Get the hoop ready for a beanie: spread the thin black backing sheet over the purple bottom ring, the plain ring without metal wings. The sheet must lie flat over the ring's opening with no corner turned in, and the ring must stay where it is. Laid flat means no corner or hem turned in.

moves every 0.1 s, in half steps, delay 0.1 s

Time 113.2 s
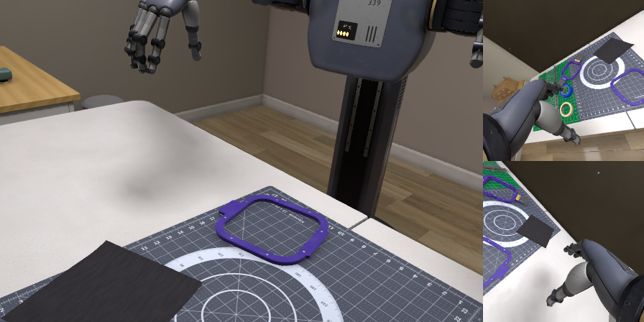C526 R475541425500600500444500417096t515488623i521606624m504606625r487607622l472604602e458506520 L579522382500600500556500583096t515512623i521394624m504394625r487393622l472396602e660517412

hold
R500504500 L500504500
R500516500e500516500 L500516500e500516500
R500532500e500534500 L500532500e500534500
R500548500e500546500 L500546500e500546500
R500554500e498550501 L498554501e503550501
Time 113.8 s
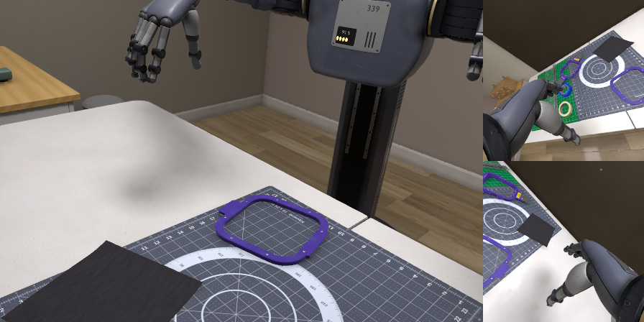C526 R475547425500600500444500417096t515488623i521606624m504606625r487607622l472604602e458512520 L579529382500600500556500583096t515512623i521394624m504394625r487393622l472396602e660523412

R500546500e498542501 L500548500e503542503
R500532500e500532500 L500532500e503532501
R501530502e501532502 L501530502e500532500
R501540502e500540500 L501540502e500540500
R498540501e500540500 L500540500e500540500
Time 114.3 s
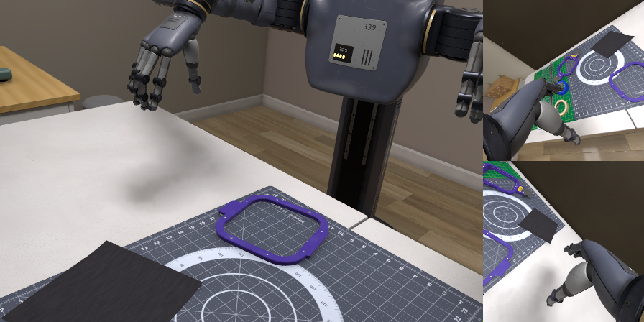C526 R475558425500600500444500417096t515488623i521606624m504606625r487607622l472604602e458523520 L579540382500600500556500583096t515512623i521394624m504394625r487393622l472396602e661534412

R499538498e500538500 L499538498e500538500
R500534500e500536500 L500534500e497538499
R500526500e502532499 L500524500e495532498
Re502518499 L500512500e495518498
hold
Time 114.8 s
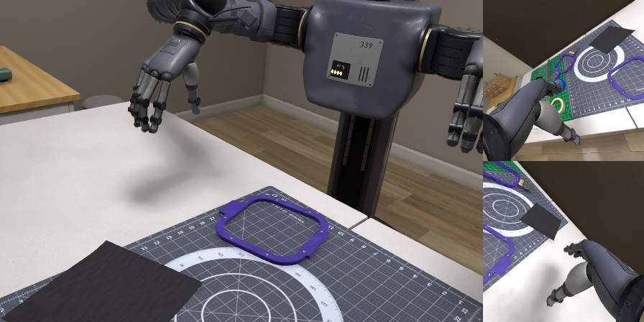C526 R475566425500600500444500417096t515488623i521606624m504606625r487607622l472604602e458531520 L579547381500600500556500583096t515512623i521394624m504394625r487393622l472396602e660542412

L501498502
hold
hold
R501508480
R500514459502498499500
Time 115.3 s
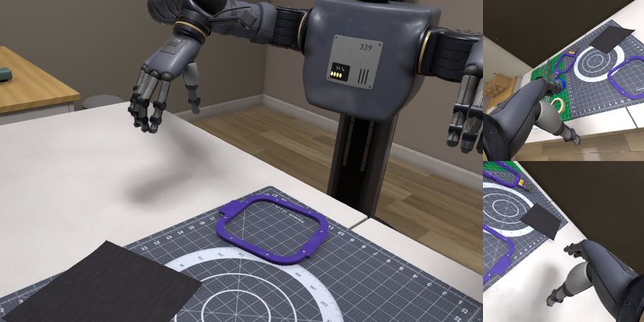C526 R475566424500600500444500417096t515488623i521606624m504606625r487607622l472604602e458531519 L579547382500600500556500583096t515512623i521394624m504394625r487393622l472396602e660542412

R502526436504496498500
R502534421502494499500
R502542415502494499500
R501548413502496499500
R501552413502496499500
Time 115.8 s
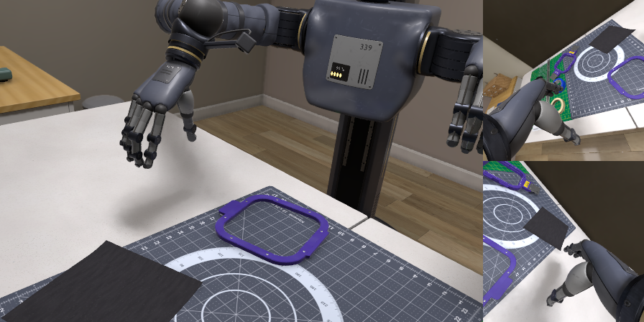C526 R475576404502600503447504415096t515488623i521606624m504606625r487607622l472604602e467535502 L579547382500600500556500583096t515512623i521394624m504394625r487393622l472396602e660542412

R500558416501496497500
R499562420501496497500
R501564424500496500500
R501562435500496500500
R500556448500496500500
